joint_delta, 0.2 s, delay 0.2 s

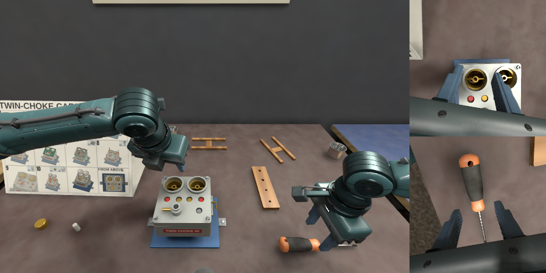R joints 100 70 -117 131 81 -73 -32, 329 -270 72, 1 2 -100, 100 6 1, 50. L joints 87 36 -81 120 70 -89 69, 442 82 186, 38 -9 -92, -24 -97 0, 45. Torso joints 377. Base. Head 0 37. Camera 116 -1 519, 80 0 -60, 0 -100 0

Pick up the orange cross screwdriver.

R490508493496487510518500 L458600531563512708152500 T502 B500500500
